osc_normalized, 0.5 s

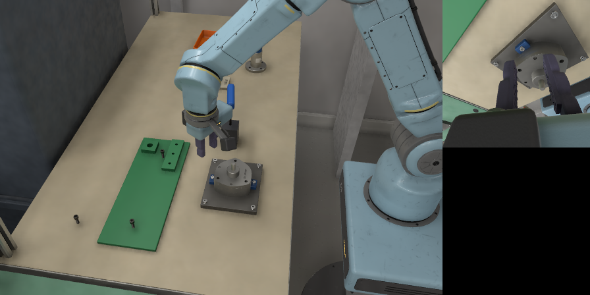R 514 38 100, 1 0 -100, -52 -85 0, 28. Camera 364 688 727, 12 -72 -68, -99 -17 0

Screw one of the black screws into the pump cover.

[0.625, -0.247, -0.142, -0.001, 0.012, 0.034, 0.35]
